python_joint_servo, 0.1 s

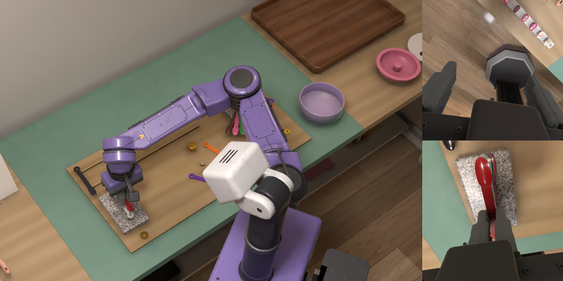R joints 100 58 71 112 63 93 -121, 466 -231 84, 0 0 -100, -54 -84 0, 11. L joints 152 34 33 88 -11 -101 57, 520 266 326, 0 0 -100, 0 -100 0, 94. Torso joints 724. Base. Camera -48 624 1655, 19 -57 -80, -93 -37 4
right.servo_j([1.749, 1.009, 1.233, 1.960, 1.098, 1.629, -2.120])
right.gripper.move(0.011)
left.servo_j([2.648, 0.592, 0.579, 1.537, -0.192, -1.768, 1.000])
left.gripper.move(0.094)
torso.move(0.724)
base.move(0.000, 0.000, 0.000)

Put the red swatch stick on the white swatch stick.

right.servo_j([1.745, 1.009, 1.232, 1.961, 1.096, 1.623, -2.115])
right.gripper.move(0.000)
